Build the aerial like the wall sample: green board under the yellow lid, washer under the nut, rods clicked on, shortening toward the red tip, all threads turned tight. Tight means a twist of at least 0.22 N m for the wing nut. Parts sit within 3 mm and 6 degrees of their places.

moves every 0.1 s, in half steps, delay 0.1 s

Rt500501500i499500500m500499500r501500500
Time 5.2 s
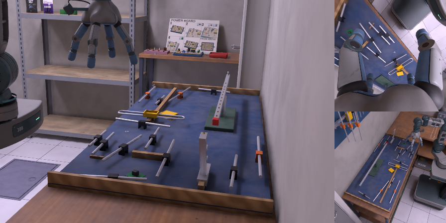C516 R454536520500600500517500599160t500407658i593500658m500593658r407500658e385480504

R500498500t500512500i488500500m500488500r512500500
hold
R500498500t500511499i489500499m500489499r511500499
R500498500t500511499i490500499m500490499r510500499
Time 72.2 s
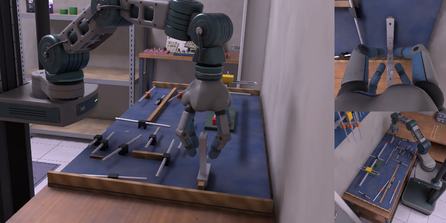C516 R523574447500600500555500416046t500468657i533500657m500532657r468500657e468500493

hold
Rt500504500i496500500m500496500r504500500
hold
Rt500504500r504500500
Rt500504500i496500500m500496500r504500500
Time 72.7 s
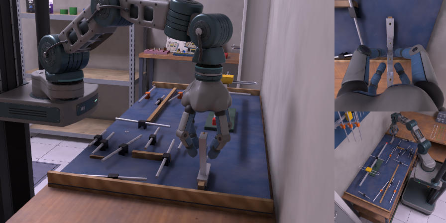C516 R523574447500600500555500416038t500472657i529500657m500529657r472500657e468500493

Rt500504500m500496500r504500500
Rt500504500i496500500m500496500r504500500
Rt500504500i496500500m500496500r504500500
Rt500504500m500496500r504500500
Rt500504500i496500500m500496500r504500500
Rt500502500m500496500r505500500
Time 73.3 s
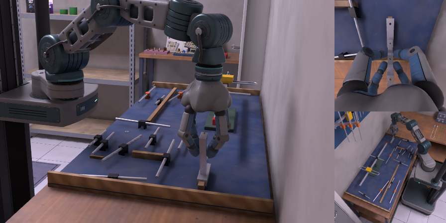C516 R523574447500600500555500416026t500478657i524500657m500523657r477500657e468500493

Rt500502499i497500499m500497499r503500499
Rt500508496i489500495m500488494r512500494
Rt500513493i480500490m500480489r520500489
Rt500514492i478500488m500477487r522500487
Rt500513493m500479488r521500488
hold
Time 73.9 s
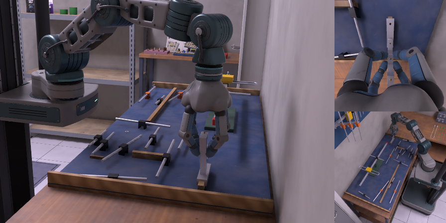C516 R523574447500600500555500416020t500481656i521500656m500520656r481500656e468500493

Rt500512494
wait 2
R500488500
R499476504
R496468518
R494464538
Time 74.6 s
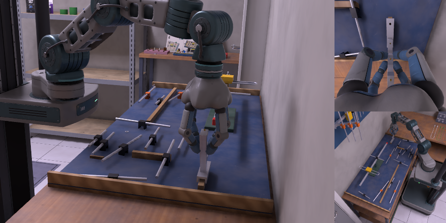C516 R523571447501600500555500416020t500481656i521500656m500520656r481500656e467499493

R489454565
R488442591
R489434606
R496430613502500502500
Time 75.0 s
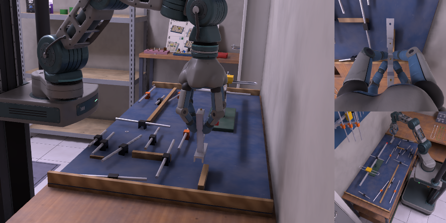C516 R521560463501600499555499416020t500481656i521500656m500520656r481500656e460484505

R509430616
R522432615e489474553
R530434614e503484547
R535434609
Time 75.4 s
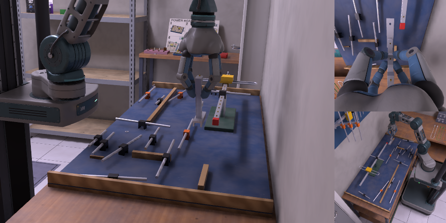C516 R523545487500600499555499416020t500481656i521500656m500520656r481500656e457478517

R536442603
R533452590
R522470564
R513486537
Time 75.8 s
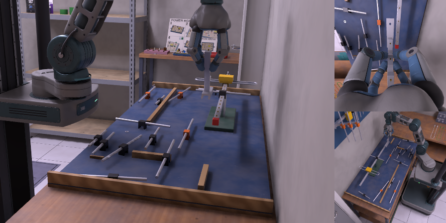C516 R530535506500600500555500416020t500481656i521500656m500520656r481500656e460476525

R507496518
hold
hold
hold
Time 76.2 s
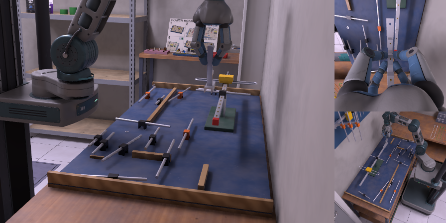C516 R532533511500600500555500416020t500481656i521500656m500520656r481500656e462476527

B500500499
B496500493
B489500481
R496498497 B481501467
B474501454
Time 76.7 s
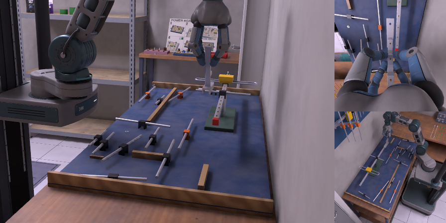C516 R526533507500600500552500414020t500481656i521500656m500520656r481500656e455476524

R496498497 B469502445
R498498500 B464502437
B460503431
R498498500 B458503428
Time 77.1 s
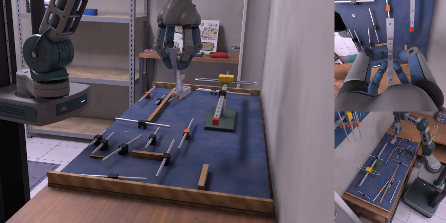C516 R503533490500600500538500407020t500481656i521500656m500520656r481500656e438476519

B458503428
B459503431
B462502435
B466502443
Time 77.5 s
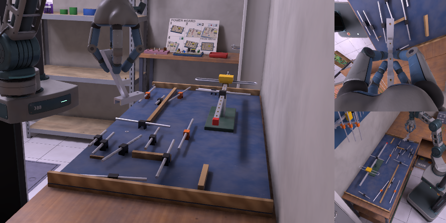C516 R465533472500600500516500401020t500481656i521500656m500520656r481500656e408476515

B471501451
Rt500511495i479500488m501479488 B478501462
R502500502 B485501474
R504502501 B493500488
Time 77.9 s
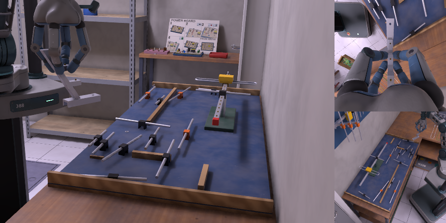C516 R435533466500600500500500400020t500481656i521500656m500520656r481500656e385476517

R504502501 B496500502
B492500515
B485500528
R499496506 B478500541
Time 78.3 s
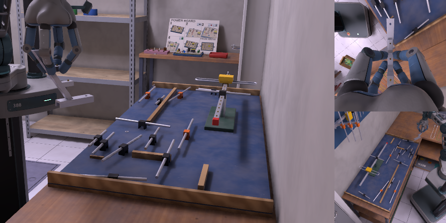C516 R436534469500600500502500400020t500481656i520500656m500520656r481500656e385476522

B472499553
B467498563
R501498504 B463498570
B460497573
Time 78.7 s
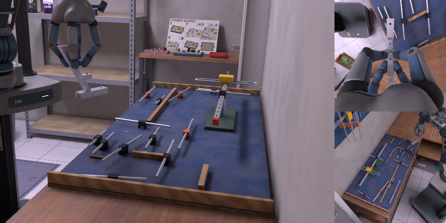C516 R445533495500600500518500402020t500481656i520500656m500520656r481500656e387476539

B459497576
B459497575
B460497571
B463497566
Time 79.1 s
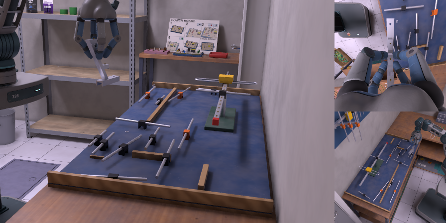C516 R451533532500600500540500408020t500481656i520500656m500520656r481500656e384476561

B468498557
R500500498 B473498546
B479499536
R501500496 B486499523
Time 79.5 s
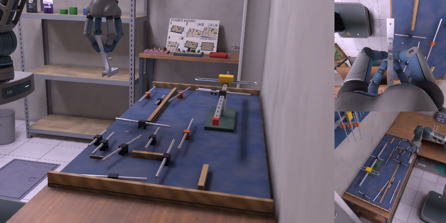C516 R450533557500600500553500415020t500481656i520500656m500520656r481500656e381476573

R501500496 B494499510
R501502494 B502500507
B510500516
R504500503 B518500531
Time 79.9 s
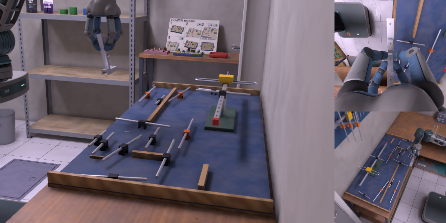C516 R449533563500600500557500418020t500481656i520500656m500520656r481500656e379476577

B526501546
B532501558
R501500504 B536502565
R500500502 B539502570
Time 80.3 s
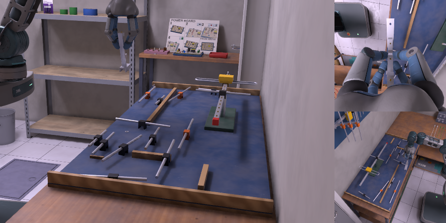C516 R468533584500600500569500427020t500481656i520500656m500520656r481500656e400476589

B542503574
B543503575
B541503572
B538502566
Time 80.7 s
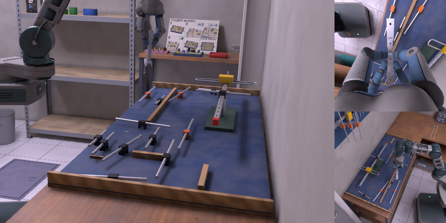C516 R490533619500600500583500445020t500481656i520500656m500520656r481500656e422476609

B534502559
B529502550
B522501538
B514501522
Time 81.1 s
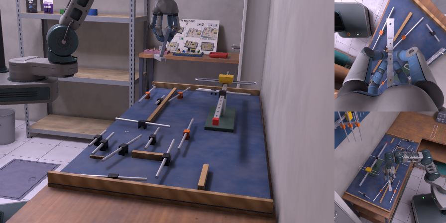C516 R500533647500600500591500459020t500481656i520500656m500520656r481500656e432476623

R499498496 B506500508
R499498494 B504500494
B510500481
B518500467
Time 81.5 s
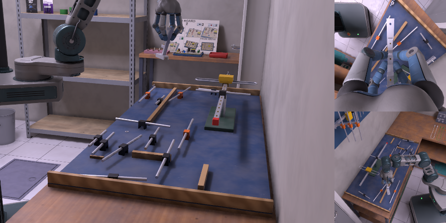C516 R502533653500600500592500462020t500481656i520500656m500520656r481500656e436476627

B525499455
R502500498 B531499444
R501498496 B537498436
B540498430
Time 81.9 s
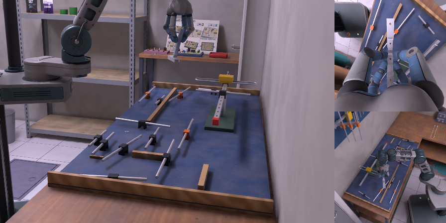C516 R518533634500600500586500448020t500481656i520500656m500520656r481500656e450476616

B542497427
R498500498 B542497426
B541497429
B539498435
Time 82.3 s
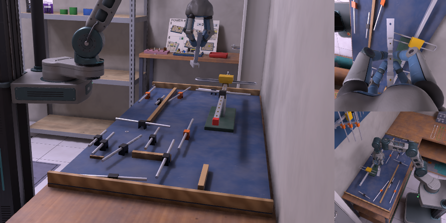C516 R533533605500600500574500432020t500481656i520500656m500520656r481500656e461476604

B535498442
R500498502 B529498450
B522499462
B514499477
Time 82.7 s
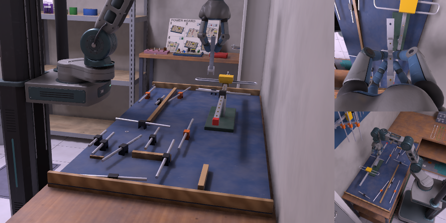C516 R542533574500600500559500419020t500481656i520500656m500520656r481500656e472476586

R499498506 B506500490
R499498506
hold
hold
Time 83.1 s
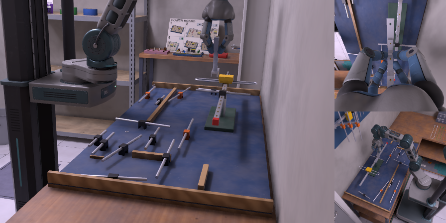C516 R543533570500600500556500417020t500481656i520500656m500520656r481500656e473476584

hold
hold
R503500515
R505500534
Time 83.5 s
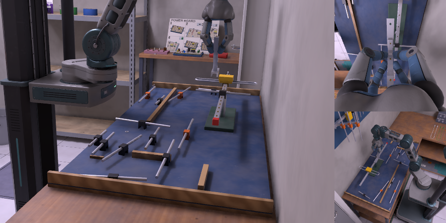C516 R543533570500600500556500417020t500481656i520500656m500520656r481500656e473476585

R509500565500502500500
R510500592
R507502616
R505506629
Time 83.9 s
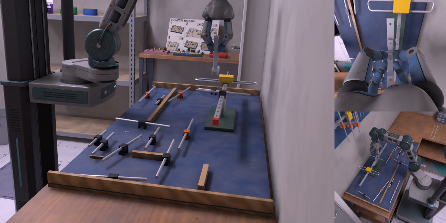C516 R545534586500600500555500417020t500481656i520500656m500520656r481500656e473475592

R508508634
R518512632
R541520622
R560528610
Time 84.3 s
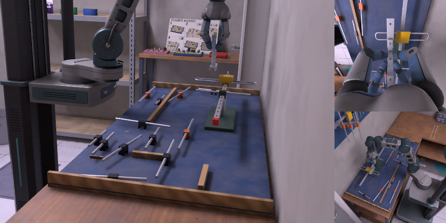C516 R548536614500600500556500417020t500481656i520500656m500520656r481500656e479476604

R572532590
R572532569
R555526542500500498500
R533520521
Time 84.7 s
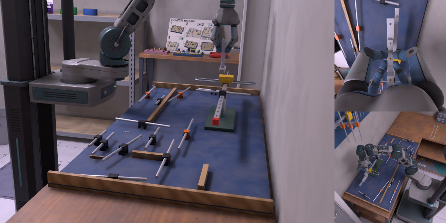C516 R562543632499600500556500417020t500481656i520500656m500520656r481500656e494484616

R515510505
hold
hold
hold
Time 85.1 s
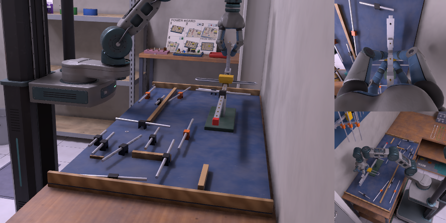C516 R565545634500600500555500417020t500481656i520500656m500520656r481500656e496485617

R498500500
R500504500
R500506500
R500510500
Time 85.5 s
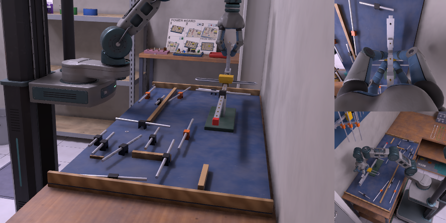C516 R565545634500600500555500417020t500481656i520500656m500520656r481500656e495485616

R500512500
R500510500
R498510500
R498510500
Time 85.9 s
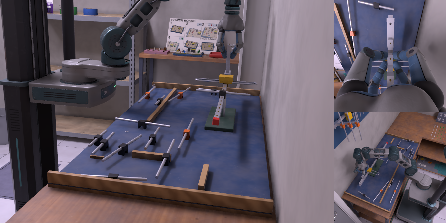C516 R565547634500600500555500417020t500481656i520500656m500520656r481500656e495485616

R500510500
R500512500
R500512500
R500508498
